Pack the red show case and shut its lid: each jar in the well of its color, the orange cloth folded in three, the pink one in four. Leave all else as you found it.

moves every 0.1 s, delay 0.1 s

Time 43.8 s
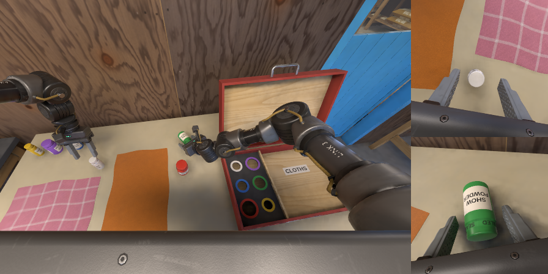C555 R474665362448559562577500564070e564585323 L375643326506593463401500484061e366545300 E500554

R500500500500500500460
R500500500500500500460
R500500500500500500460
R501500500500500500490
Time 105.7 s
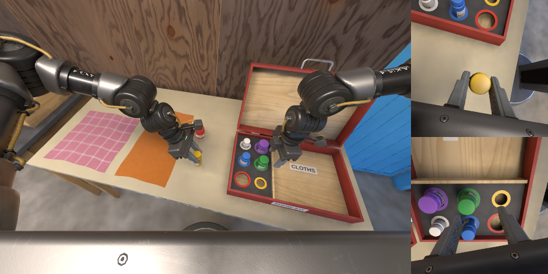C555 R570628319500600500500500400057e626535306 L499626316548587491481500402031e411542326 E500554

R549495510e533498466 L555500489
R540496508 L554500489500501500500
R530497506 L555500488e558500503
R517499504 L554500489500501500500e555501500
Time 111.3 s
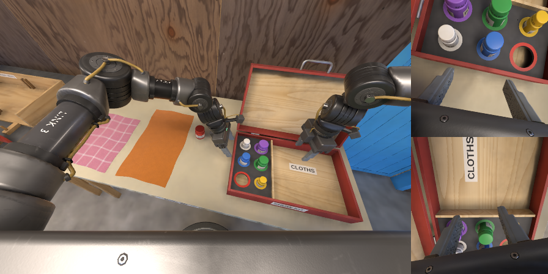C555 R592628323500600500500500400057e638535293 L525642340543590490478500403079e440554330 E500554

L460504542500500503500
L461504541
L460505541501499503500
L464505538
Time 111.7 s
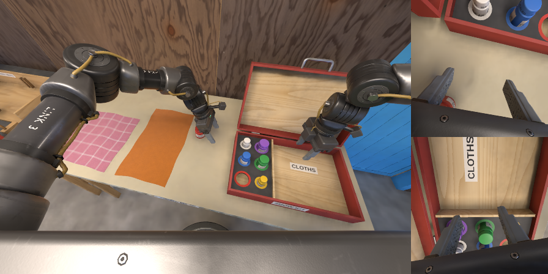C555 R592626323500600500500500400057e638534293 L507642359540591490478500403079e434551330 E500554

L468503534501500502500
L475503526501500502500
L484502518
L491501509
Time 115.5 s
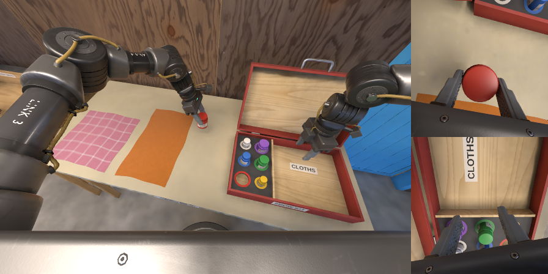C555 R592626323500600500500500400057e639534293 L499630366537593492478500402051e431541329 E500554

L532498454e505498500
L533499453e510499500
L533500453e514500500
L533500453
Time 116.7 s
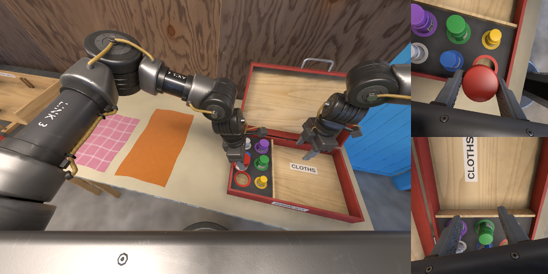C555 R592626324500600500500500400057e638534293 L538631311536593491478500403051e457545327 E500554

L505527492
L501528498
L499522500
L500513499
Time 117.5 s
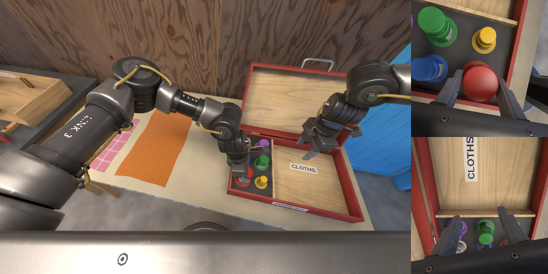C555 R592626323500600500500500400057e638534293 L540645308536593492478500402051e460555326 E500554

L500502501
L500504500e503500499
L500505500
L499508501
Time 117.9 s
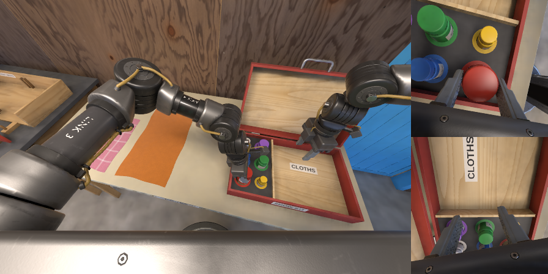C555 R592627324500600500500500400057e638535293 L540647308536593492478500403051e460557326 E500554

L499511501
L500513501
L500515500
L499515500
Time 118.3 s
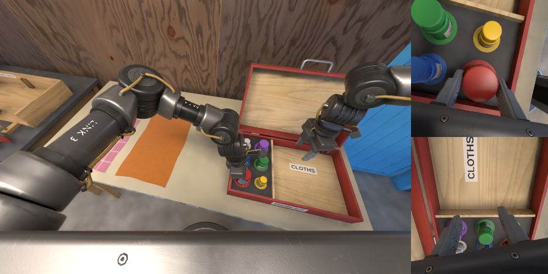C555 R592627323500600500500500400057e639535293 L540653309536593491478500403051e460561325 E500554

L499514499
L500509500
L500506500
hold
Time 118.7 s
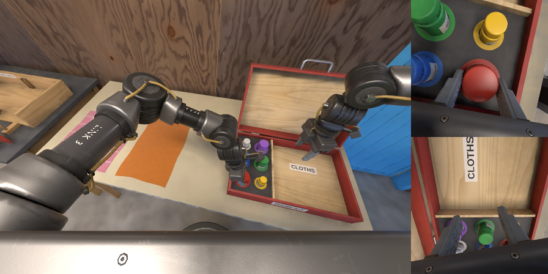C555 R592627323500600500500500400057e638535293 L540657309536593491478500403051e461565325 E500554

hold
hold
L500500500500500500514
hold
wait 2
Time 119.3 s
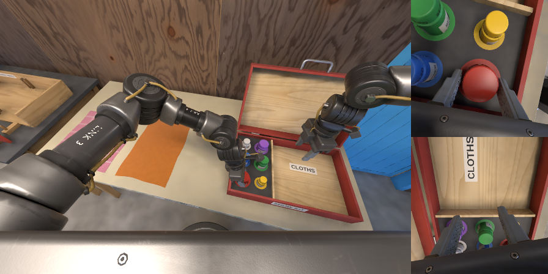C555 R592627323500600500500500400057e638535293 L540658309537593492478500402065e461565325 E500554

R499500500 L500499499
R496500500 L499496499
R488501501501501501483 L499486500
R476503502 L500473500
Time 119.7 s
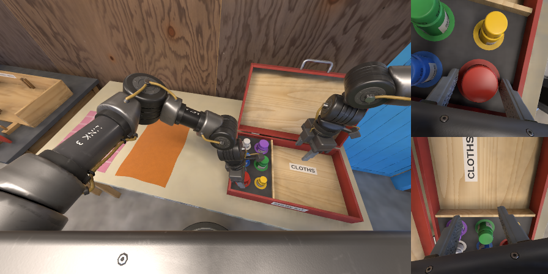C555 R591627324500600500500500400057e637535295 L540656308536593492478500402065e460563325 E500554

R465505504500502502500 L497464501
R457506505500503502500 L491461503500500501500
R453507505500503503500 L480468507500500502500
R452507504500503503500e467502529 L467480511500501502500e472476506
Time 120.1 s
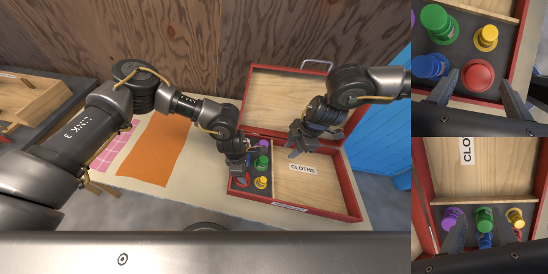C555 R576629325497600500496500400040e628537305 L538642309536593492478500402065e456553327 E500554

R453506504501503503500 L455492515501501503475
R453506505501503503500 L448500517501501503500
R453507505500503503500 L444504518501501504500
R453507505500503503500 L443504518501501504500
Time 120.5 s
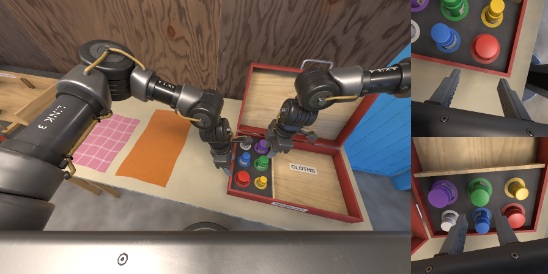C555 R557632327493600501492501400040e613538316 L519639316532594493477500403045e439548330 E500554

R453507504501502503500 L443504518501501504500e455493499
R453507504501502503500 L443504519500501504500e455490497
R453506504501503503500 L443504519500500504500
R453506505500503503500e461506515 L443504518501501504500
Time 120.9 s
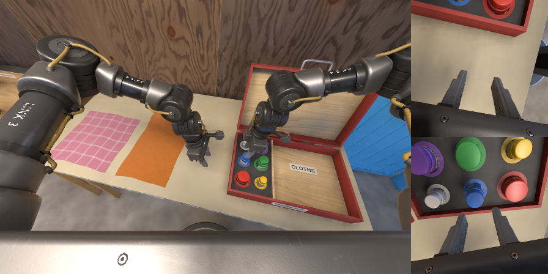C555 R537635329490599502488501401040e598542324 L495641323527596493476500403040e420545328 E500554

R454507505500503503500e461505513 L444504518501501504500
R453507505501503503500e461507511 L444504519501501504500
R454507504501503503500 L444505518501500504500
R453506504501503503500 L443504518501501504500
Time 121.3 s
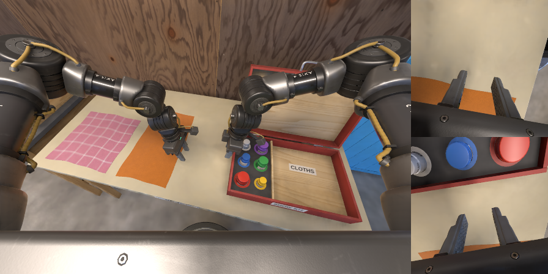C555 R518639331486599503484501401040e581546329 L472643331522597494474500403040e403544324 E500554

R454506505501503503500 L444503519501501503500
R453507505501502503500 L443504519501501504500e468495485
R453507505500503503500 L443504519501500504500e474494486
R453507504500503503500 L443503519501501504500e473499485
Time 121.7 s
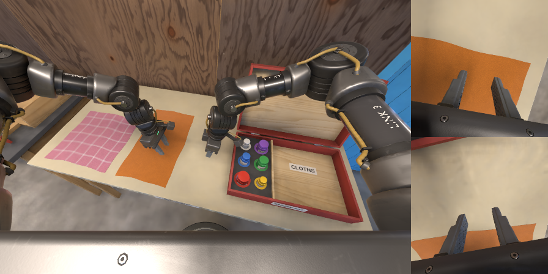C555 R499641333482598504480501402040e565550330 L449644338517598495473500404040e390541318 E500554

R454506505501503503500 L443503519501501504500e472506484
R453507504501503503500 L443505518501501504500e475505485
R453507504501503503500 L446506517501500504500e482505488
R453506505501503503500 L451508517501500504500e484509490
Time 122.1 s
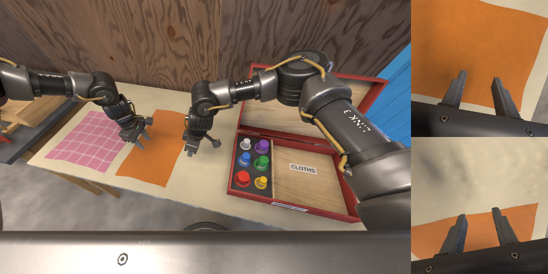C555 R479644334479598505476500403040e549554329 L425646346512599496472500404040e380543312 E500554

R458509505501502502500 L461515513501500503500e489515493
R464513504501502502500 L473523509501501502500
R473521503 L484527505
R484527502500501502500 L494524502
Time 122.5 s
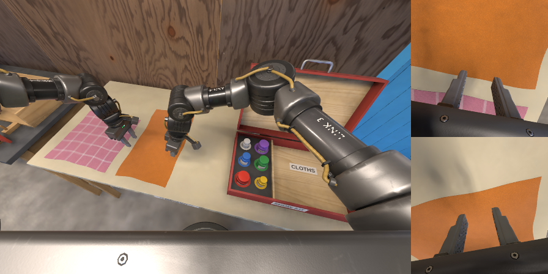C555 R463648336476597507473500404040e535560325 L411653351509600497471499404040e378549310 E500554

R492528501 L499517500
R498521500 L501508500
R500513499501500500500
L501500500
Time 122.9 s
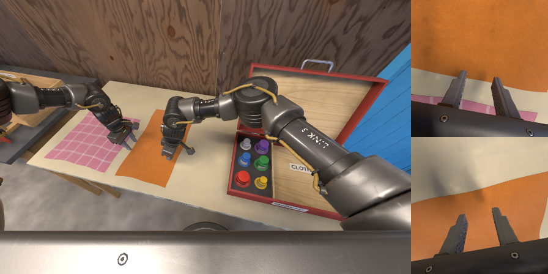C555 R459659337475597507472499404040e532567322 L410659351508600497471500404040e378553311 E500554

hold
hold
hold
hold
R501503500 L500502500
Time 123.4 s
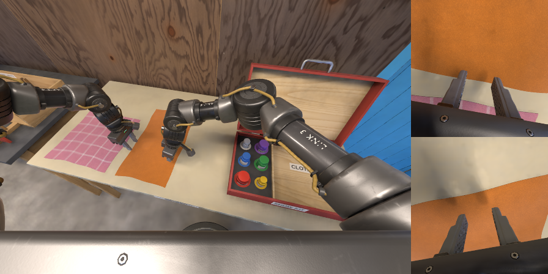C555 R459659337475597507472500404040e532567322 L410659351508600497471500404040e378553311 E500554

R501507501e498501499 L499506500
R501513501 L499513501
R500516501 L499518501500499500500
R501517500 L500518501
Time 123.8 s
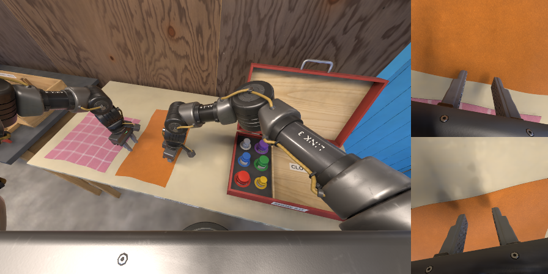C555 R459664337475597507472500404040e531569322 L409664352508600497472500404040e379556312 E500554

R501515501 L500515501
R501512501 L500512500
R500509500 L500509499
hold
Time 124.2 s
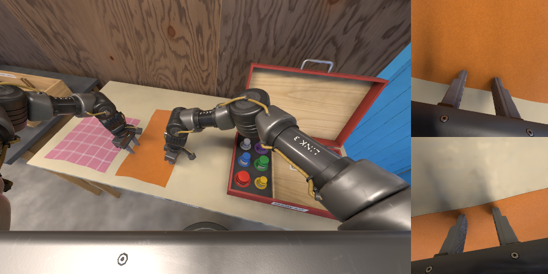C555 R459668338475597507472500404040e530573321 L409669352508600498472500404040e380560312 E500554

L500504500
hold
L500504500
hold
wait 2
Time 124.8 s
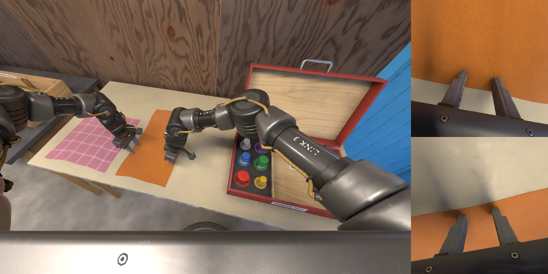C555 R459668338475597508472500404040e530573321 L409669352508600498472500404040e380560313 E500554

R501505500500500500490 L500504501500500500490
R501505501
R501504501500500499490 L501503502500500500490
R501504503500500499490 L501503502500500499490
R501504503500500500490 L501503502500500499490
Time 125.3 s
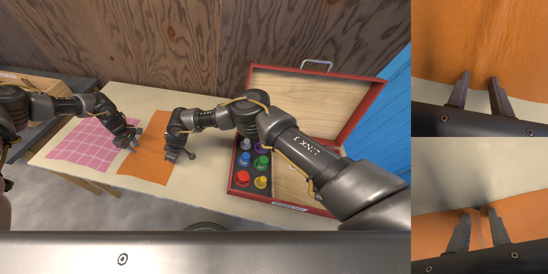C555 R459668338475597507472500404022e530573321 L409669353507600498472500404030e381560313 E500554

R502504503500501500490 L500503502500500500490
R502503502500501500491 L500502502499500500490
R502503502500500499495 L500502502499501500490
L500502502500501500495
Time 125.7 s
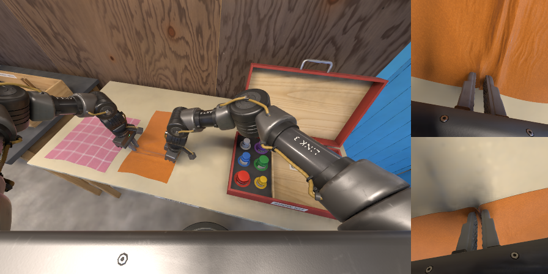C555 R460668338475596508472500404003e530573321 L410669353508600498472500404011e381560313 E500554

R501502503 L500502502500500500495
L499502502
R502502502499500500495
hold
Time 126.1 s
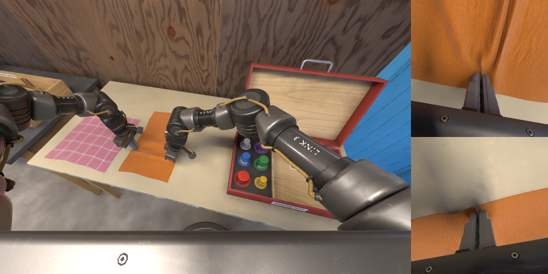C555 R460668339475597508472500404002e530573321 L410669354508600497472500404003e382560313 E500554

L500501501
hold
hold
R501499501 L499499501
R501494501 L499494501
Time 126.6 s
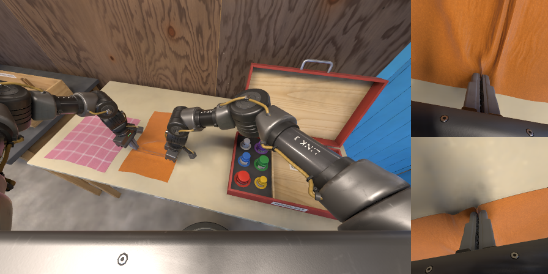C555 R460668339475597507472500404002e530572321 L410668354508600497472500404003e382560313 E500554

R501489500 L500488501
R501485499 L500484500
R501486499 L500486499
hold
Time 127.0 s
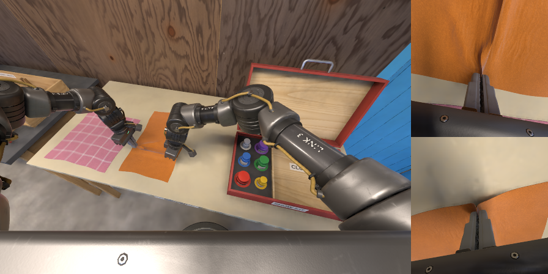C555 R460663339475597507472500404002e532569322 L410663354508600498472500404003e380556312 E500554

R500498500
hold
L500500500
hold
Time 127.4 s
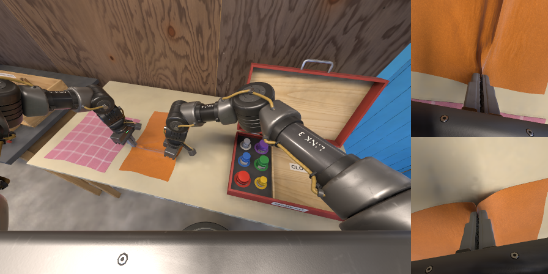C555 R460663339475597507472500404002e532569322 L410663353508600497472500404003e380556312 E500554

hold
hold
hold
R501500500 L500499500
R504495501 L504495501
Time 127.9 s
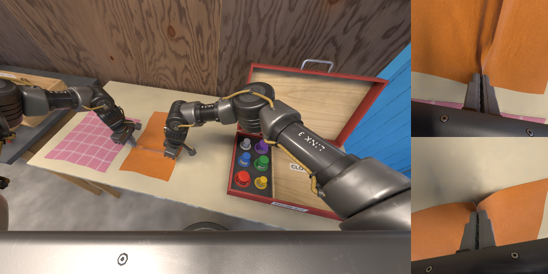C555 R460663339475597507472500404002e532569322 L410663354508600497472500404003e380556312 E500554

R509489502 L509489502
R518480504e519482510 L517480504e508486505
R525472505e526476512 L524472506e510480507
R529466506500500500500e532471512 L529466507
